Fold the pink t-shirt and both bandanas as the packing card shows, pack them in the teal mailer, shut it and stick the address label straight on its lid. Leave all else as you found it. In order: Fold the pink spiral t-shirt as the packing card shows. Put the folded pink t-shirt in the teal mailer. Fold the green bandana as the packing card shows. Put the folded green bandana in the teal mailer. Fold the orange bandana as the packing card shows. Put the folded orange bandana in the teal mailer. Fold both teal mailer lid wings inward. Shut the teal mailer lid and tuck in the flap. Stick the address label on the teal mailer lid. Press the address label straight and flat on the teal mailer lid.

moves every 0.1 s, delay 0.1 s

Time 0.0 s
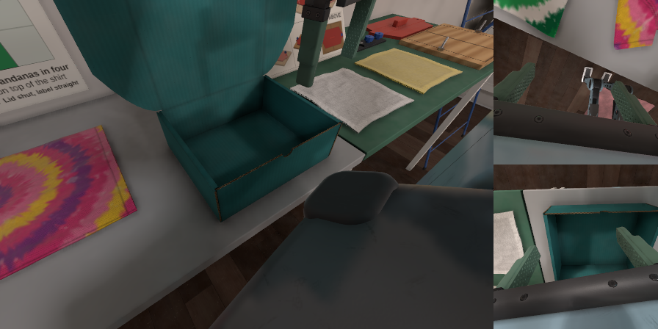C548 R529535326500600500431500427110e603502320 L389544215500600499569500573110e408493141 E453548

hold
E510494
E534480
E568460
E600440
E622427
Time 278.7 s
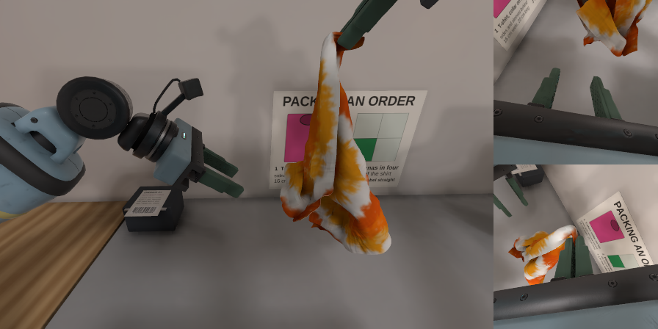C524 R533493331467569565529442576002e600509271 L495547331576560525519516403050e396553280 E500524

L472503498498503492505e477514485
L468503499498503492500
L468503499498503492505
L473502499498502493500
L479502499499501495500
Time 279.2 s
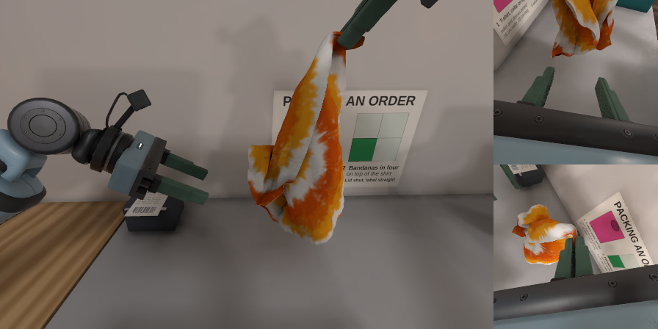C524 R533492331467569565529442576002e600509271 L480548330585549518516509402060e385561272 E500524

L489501499
L497501500
hold
hold
hold
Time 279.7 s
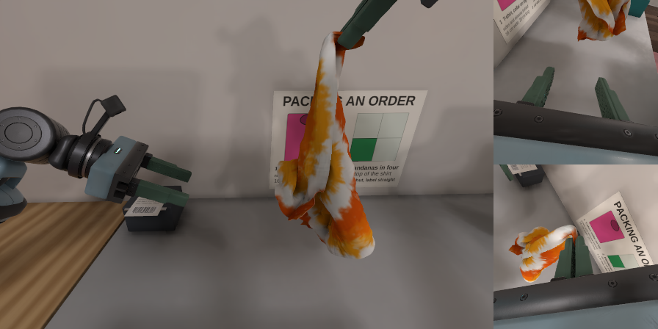C524 R533492331467569565529442576002e600509271 L475549330587546518515509402060e383562270 E500524

hold
hold
hold
hold
hold
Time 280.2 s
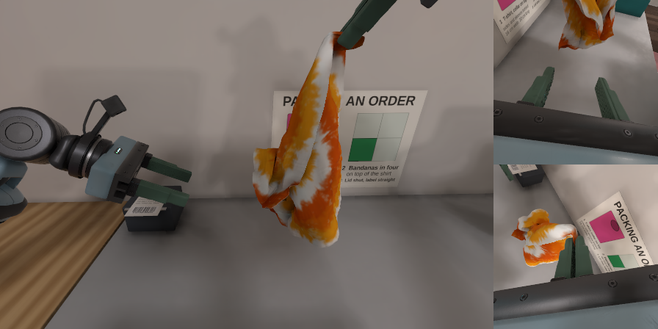C524 R533492331467569565529442576002e600509271 L476549330587546518516509402060e383562270 E500524

hold
hold
hold
hold
hold
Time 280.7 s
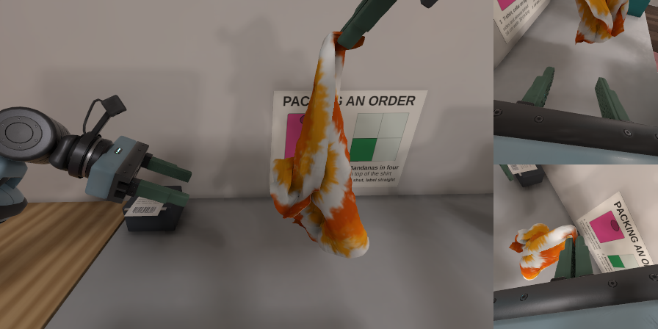C524 R533492331467569565529442576002e600509271 L476549330587546518516509402060e383562270 E500524

hold
hold
hold
hold
hold
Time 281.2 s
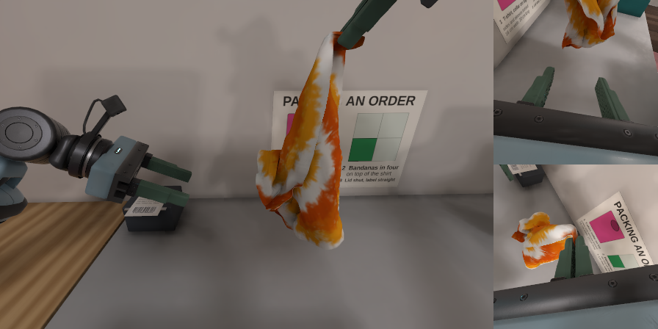C524 R533492331467569565529442576002e600509271 L476549330587546518516509402060e383562270 E500524

hold
hold
hold
hold
hold
